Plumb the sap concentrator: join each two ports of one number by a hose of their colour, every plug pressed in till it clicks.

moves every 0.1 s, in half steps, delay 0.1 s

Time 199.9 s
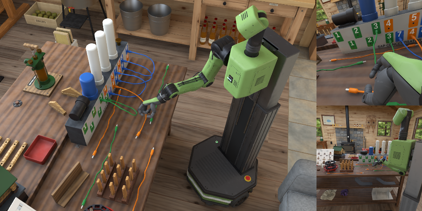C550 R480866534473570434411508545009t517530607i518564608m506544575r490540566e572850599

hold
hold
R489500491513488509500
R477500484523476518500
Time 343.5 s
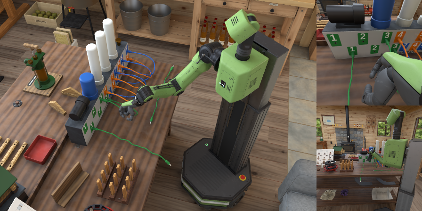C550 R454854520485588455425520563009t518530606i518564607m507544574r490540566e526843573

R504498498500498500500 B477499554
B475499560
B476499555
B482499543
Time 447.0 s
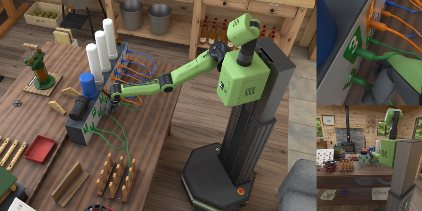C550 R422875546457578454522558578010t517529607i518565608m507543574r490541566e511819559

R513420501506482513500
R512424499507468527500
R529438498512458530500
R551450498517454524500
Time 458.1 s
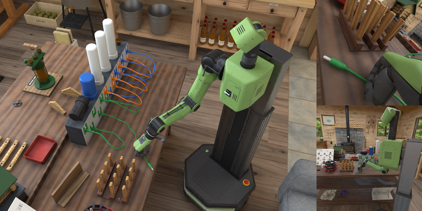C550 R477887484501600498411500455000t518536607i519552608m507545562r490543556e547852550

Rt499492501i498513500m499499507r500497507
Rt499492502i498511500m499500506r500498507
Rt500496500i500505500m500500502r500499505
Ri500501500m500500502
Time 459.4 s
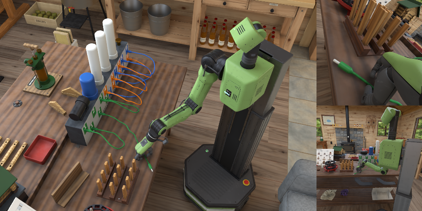C550 R480887477503600494412500452011t517528607i518566608m506543574r490540566e550852545

R520504467497494495500
R516506474
R511504484498496498500
R506504491
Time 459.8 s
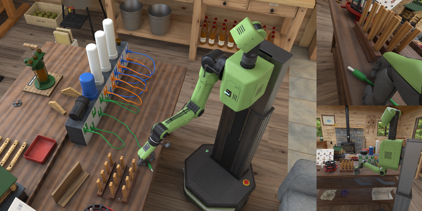C550 R485888470506599492415500448011t517528606i518565608m506543574r490540566e552852540

hold
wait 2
R502500500
R502498498498500500500
R503498494
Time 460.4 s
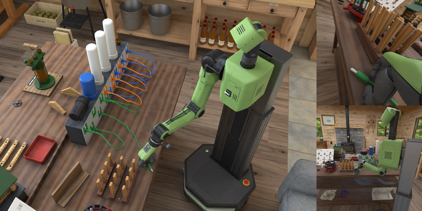C550 R485888469506599491415500447011t517528606i518565608m506543574r490540566e552852539

R503498494
R503502496
R502504498500500498500
R500504500
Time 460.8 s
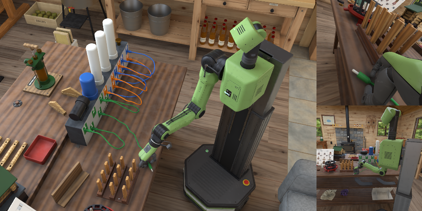C550 R486887468506599490415500447011t517528606i518566608m506543574r490540566e553852539

hold
hold
Rt500505500i500495500
hold
hold
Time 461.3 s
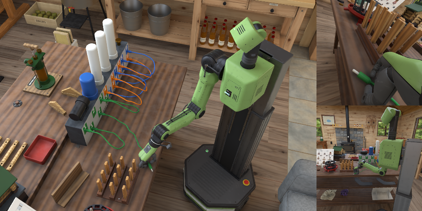C550 R486888468507599491415501447008t517530606i518564608m506543574r490540566e553852538

Ri500495500
Ri500495500
Rt500502500
Rt500503500i500495500
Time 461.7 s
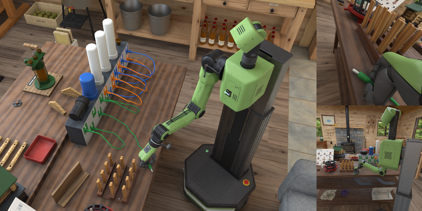C550 R486888468507599491415501447002t517533606i518558608m506543574r490540566e553852538

Rt500502500i500500501
Rt501504497i501495497m500500499r500500499
Rt501511494i502489494m500500497r500500497
Rt502515492i503485491
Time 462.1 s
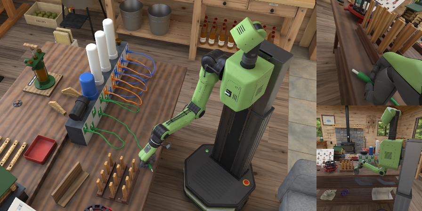C550 R486888468507599491415501447000t518535606i519556607m506543574r490540565e553852538

Rt501510495i502490495m500500497r500500497
R499492506492502509500t500505498i501495498m500500497r500500497
R496476514476504522500m500500497
R494454527465508531500i501494498m500500497r500500497
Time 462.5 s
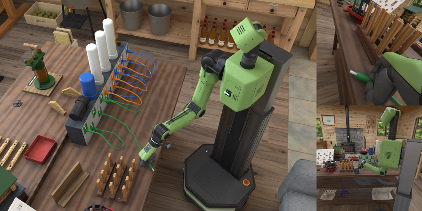C550 R485886469500599484415491449000t518536605i519554607m506543569r490540561e555853543

R493434541461512530500t501507497i501493497m500500497r500501497
R493420556465518517500t501506497m500500497
R489410569472528499500t501508496i501492495m500500497r500501498
R484408576478536484500t501510495i502490494r500501498
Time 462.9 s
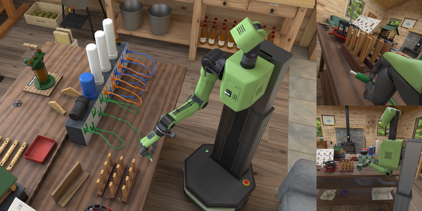C550 R483870479484591462411470465000t518536606i519554608m506543565r490541558e558853561

R479418578483542477500t501512494i502489493m500501498
R476434575488548476500t501513493i502488493r500501499
R473448569490550476500t501514492i502487491r500501499
R470458560490552476500t502515492i502486491m500501499
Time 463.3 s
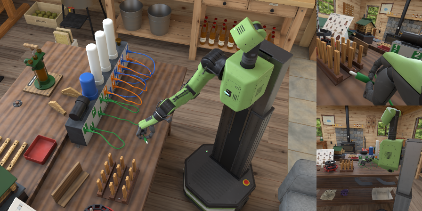C550 R479857492486589457402481493000t518537606i520554607m506544563r490542556e548848572

R469468554491552478500
R468476548491552480500t502515492
R464482545491552482500
R462486545490552484500t502513493i503488493
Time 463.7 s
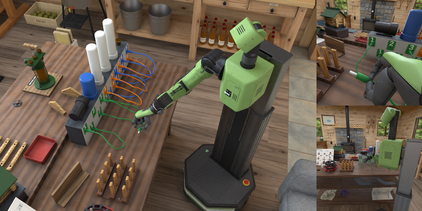C550 R473851502483588456405497530000t518537606i519554607m506545563r490543556e537844575

R456490544490552488500t501508496i502492496
R453494541490554488500t501506497i501493497
R451498539490554488500
R450502536490554488500t501507497
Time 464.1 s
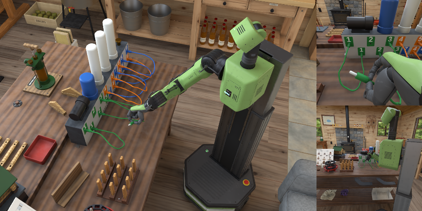C550 R463849512474587458426510566000t517537606i519554608m506545563r490543556e527840572

R446506536491554491500
R442510533491554491500
R442514531489554492500
R443516527489552492500t501509496i502491495
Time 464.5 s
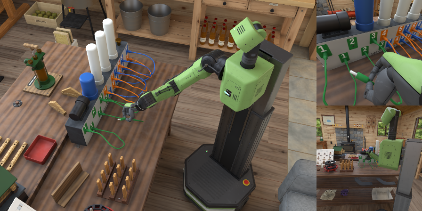C550 R451851518465586463457520588000t517537606i519554608m506545563r490543556e520837566

R443518525489552492500t501511495i502490494
R444520521487554494500t502512494i503488493
R446522520487554494500t502514492i502487491
R446524518489552494500t502515491i502485490
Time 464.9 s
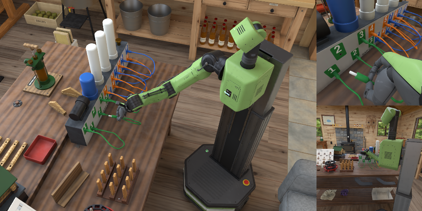C550 R439856523456585471494529595000t517537606i519554608m506545563r490543556e513833558

R445526517489550494500
R445528515491542494500
R447528516495526493500
R453526515497510491500
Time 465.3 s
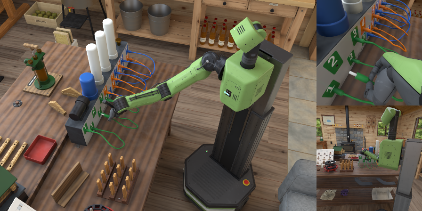C550 R427861526453586479522535591000t517537606i519553608m506545563r490543556e506827549

R462522512499502492500
R474514508499500494500
R489506504
Rt502511494i502489493
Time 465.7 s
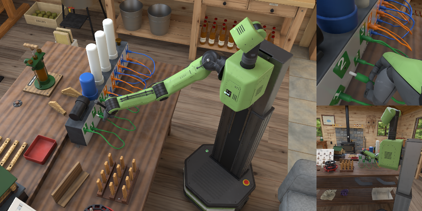C550 R422865528457588478525535590000t517537606i519553608m506545563r490543556e502822546

Rt501507497i501493496
hold
hold
hold
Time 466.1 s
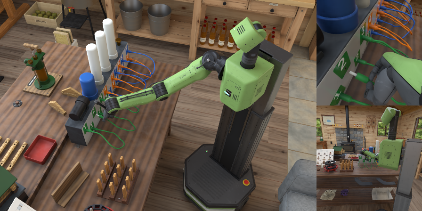C550 R422865528457588478525535590000t517537606i519554608m506545563r490543556e502823546

hold
hold
R500500500
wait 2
R497500506
R492502511
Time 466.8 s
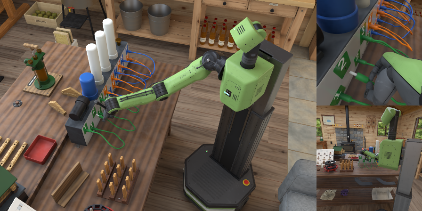C550 R422865528457588478525535590000t517537606i519554608m506545563r490543556e502823546

R486500512
R485500508
R485500504
R488500502
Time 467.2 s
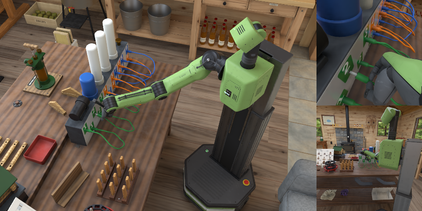C550 R419865530457588478525535590000t517537606i519554608m506545563r490543556e501820546

R492494501
R498488502
R498484502t502509495i502491494
R498482502t502511494i502489493
